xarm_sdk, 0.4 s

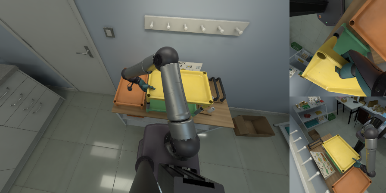R 436 149 321, 2 -100 -3, -3 3 -100, 0, tips 16 49 120, 20 62 125, 4 62 124, -12 62 121, -27 61 110. Base. Camera 8 165 958, 48 7 -88, 14 -99 0
arm.set_servo_cartesian([436.2, 148.7, 321.2, -91.9, -1.5, -178.8])
arm.set_gripper_position(0)
arm.move_thumb(16.0, 49.0, 120.0)
arm.move_index(20.4, 62.1, 124.8)
arm.move_middle(4.1, 62.0, 124.4)
arm.move_ring(-12.3, 61.7, 120.7)
arm.move_little(-27.1, 61.2, 109.8)
base.move(0.0, 0.0, 0.0)

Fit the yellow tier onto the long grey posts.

arm.set_servo_cartesian([437.5, 145.9, 314.1, -91.3, -2.0, -178.8])
arm.move_thumb(18.9, 72.0, 106.9)
arm.move_index(19.8, 40.5, 116.1)
arm.move_middle(4.4, 50.7, 119.7)
arm.move_ring(-11.7, 55.8, 118.5)
arm.move_little(-27.2, 58.2, 109.7)
